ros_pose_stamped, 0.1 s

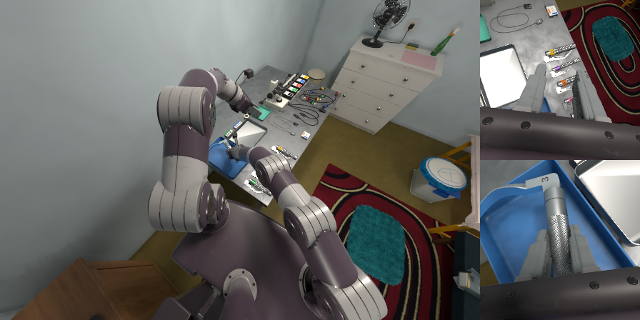R 436 364 89, 35 58 -74, 86 -51 0, 27. L 489 257 399, 54 -44 -72, -59 -80 5, 36. Camera 1 39 865, 45 27 -85, 52 -85 0
right_pose: {position: {x: 0.4365, y: 0.3639, z: 0.0889}, orientation: {x: -0.811, y: -0.460, z: -0.314, w: 0.177}}
right_gripper: {position: 0.0271}
left_pose: {position: {x: 0.4893, y: 0.2574, z: 0.3991}, orientation: {x: 0.884, y: -0.281, z: 0.347, w: 0.139}}
left_gripper: {position: 0.0362}

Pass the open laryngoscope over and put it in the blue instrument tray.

right_pose: {position: {x: 0.4374, y: 0.3639, z: 0.0727}, orientation: {x: -0.814, y: -0.455, z: -0.313, w: 0.180}}
right_gripper: {position: 0.0172}
